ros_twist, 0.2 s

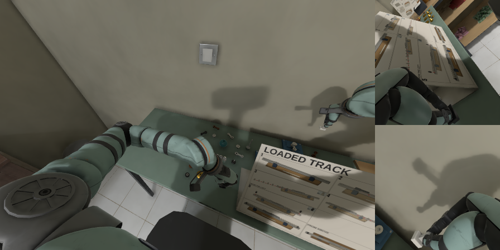R 644 -328 237, 0 -20 -98, 99 -12 2, 0, tips 14 33 104, 15 43 106, 6 38 52. L 310 -12 133, 1 0 -100, -23 97 0, 0, tips 13 -32 104, 14 -43 105, 6 -38 53. Base. Head 23 41. Camera 125 30 612, 62 29 -73, 39 -92 -4

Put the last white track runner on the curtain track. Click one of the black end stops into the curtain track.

right_twist: {linear: {x: -0.149, y: 0.243, z: 0.003}, angular: {x: 0.09, y: -0.02, z: -0.03}}
right_gripper: {position: 0.000}
right_thumb: {thumb_x: 0.000, thumb_y: 0.000, thumb_z: 0.000}
right_index: {index_x: 0.000, index_y: 0.000, index_z: 0.000}
right_middle: {middle_x: 0.000, middle_y: 0.000, middle_z: 0.000}
left_twist: {linear: {x: 0.079, y: 0.263, z: -0.010}, angular: {x: 0.00, y: 0.01, z: 0.72}}
left_gripper: {position: 0.000}
left_thumb: {thumb_x: 0.000, thumb_y: 0.000, thumb_z: 0.000}
left_index: {index_x: 0.000, index_y: 0.000, index_z: 0.000}
left_middle: {middle_x: 0.000, middle_y: 0.000, middle_z: 0.000}
cmd_vel: {linear: {x: 0.000, y: 0.000}, angular: {z: 0.00}}
head: {pan: 0.00, tilt: 0.00}
